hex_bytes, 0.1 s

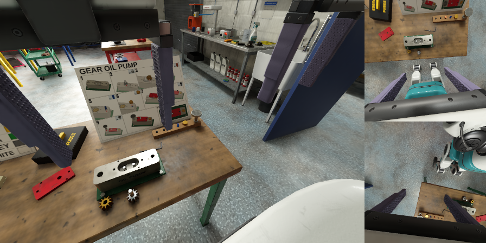R 215 123 254, 0 100 0, -88 0 -47, 128. L -87 140 134, 0 100 0, 88 0 47, 128. Base. Camera 464, 0 65 76, 100 0 0

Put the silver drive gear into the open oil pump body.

800800800800800800000800800800800800800000800800865
